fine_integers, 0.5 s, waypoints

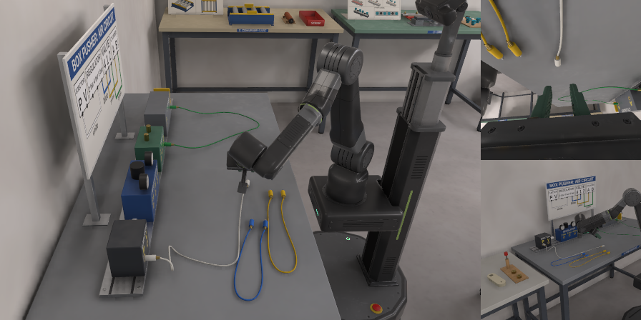R 456 185 97, -7 -70 -71, 99 -10 0, 29. Base. Camera 559 1241 791, -7 -84 -53, -100 6 3
45649,18480,9663,18667,16827,-7674,2858,0,0,0

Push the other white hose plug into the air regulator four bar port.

44850,15203,3702,19225,16403,-7777,2858,10,3,-2
